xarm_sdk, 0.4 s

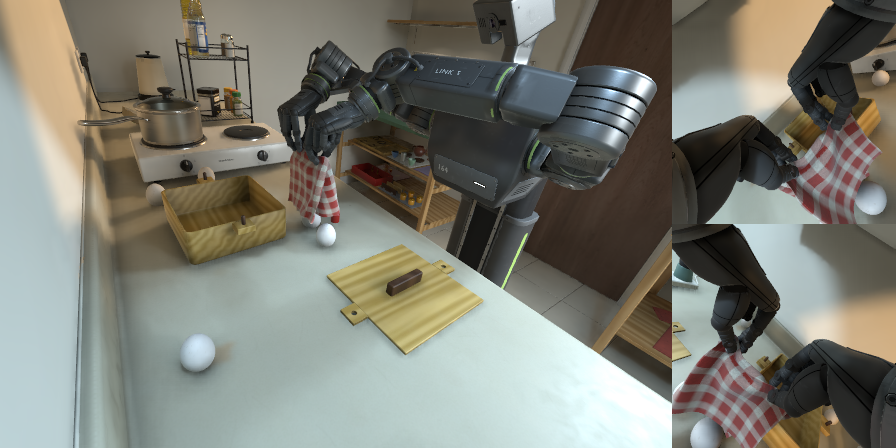R 541 -128 191, 17 15 -97, 94 27 21, 0, tips 16 27 104, 21 39 105, 5 37 105, -8 36 47, -18 35 42. L 538 -51 191, 18 -14 -97, -95 21 -21, 0, tips 13 -28 105, 19 -40 105, 4 -41 104, -8 -36 47, -18 -35 42. Base. Camera 842 459 403, -50 -70 -52, -84 54 7
right.set_servo_cartesian([541.4, -127.9, 190.9, 167.9, -5.6, 107.4])
right.set_gripper_position(0)
right.move_thumb(15.7, 26.5, 103.7)
right.move_index(21.3, 39.4, 104.6)
right.move_middle(4.6, 37.1, 104.7)
right.move_ring(-8.4, 36.1, 46.7)
right.move_little(-18.1, 34.7, 42.5)
left.set_servo_cartesian([538.2, -50.8, 191.4, -168.1, -5.4, -103.8])
left.set_gripper_position(0)
left.move_thumb(13.4, -28.2, 104.5)
left.move_index(19.4, -39.9, 104.8)
left.move_middle(3.8, -40.9, 104.4)
left.move_ring(-8.5, -36.3, 46.8)
left.move_little(-18.3, -35.2, 42.3)
base.move(0.0, 0.0, 0.0)

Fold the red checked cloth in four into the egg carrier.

right.set_servo_cartesian([541.3, -128.5, 191.0, 167.9, -5.5, 107.4])
right.move_thumb(15.7, 47.4, 95.7)
right.move_index(15.7, 28.8, 99.1)
right.move_middle(3.4, 27.8, 98.8)
right.move_ring(-8.9, 35.6, 47.1)
right.move_little(-17.6, 34.3, 42.8)
left.set_servo_cartesian([538.2, -51.2, 191.5, -168.1, -5.4, -103.8])
left.move_thumb(15.7, -51.4, 95.1)
left.move_index(16.5, -28.6, 99.7)
left.move_middle(4.2, -32.1, 99.1)
left.move_ring(-8.6, -36.5, 46.8)
left.move_little(-18.0, -35.2, 42.2)
base.move(1.4, -79.8, -0.1)
